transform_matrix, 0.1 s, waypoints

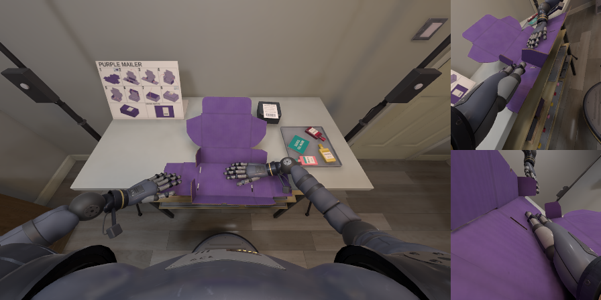R 422 -84 239, 0 46 -89, -1 89 46, 29, tips 57 104 74, 27 143 97, 5 153 101, -18 145 97, -39 123 85. L 305 250 331, 5 -18 -98, -69 70 -16, 30, tips 55 -104 74, 27 -144 97, 4 -153 102, -18 -145 98, -40 -123 85. Base. Head 0 54. Camera 122 1 920, 58 0 -81, 0 -100 0
right matrix: -1.000 -0.012 -0.005 0.422 -0.013 0.886 0.463 -0.084 -0.001 0.463 -0.887 0.239; gripper: 0.029; thumb: 0.057 0.104 0.074; index: 0.027 0.143 0.097; middle: 0.005 0.153 0.101; ring: -0.018 0.145 0.097; little: -0.039 0.123 0.085
left matrix: -0.722 -0.690 0.050 0.305 -0.687 0.705 -0.178 0.250 0.088 -0.163 -0.983 0.331; gripper: 0.030; thumb: 0.055 -0.104 0.074; index: 0.027 -0.144 0.097; middle: 0.004 -0.153 0.102; ring: -0.018 -0.145 0.098; little: -0.040 -0.123 0.085
base: 0.000 0.000 0.000
head: 0.000 0.951

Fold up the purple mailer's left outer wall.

right matrix: -1.000 -0.006 -0.004 0.420 -0.007 0.903 0.431 -0.087 0.001 0.431 -0.903 0.227; gripper: 0.025; thumb: 0.056 0.103 0.077; index: 0.026 0.138 0.102; middle: 0.004 0.149 0.108; ring: -0.018 0.143 0.100
left matrix: -0.662 -0.734 0.151 0.238 -0.749 0.640 -0.173 0.248 0.030 -0.228 -0.973 0.298; gripper: 0.029; thumb: 0.056 -0.104 0.073; index: 0.027 -0.144 0.096; middle: 0.005 -0.153 0.102
head: -0.002 0.950
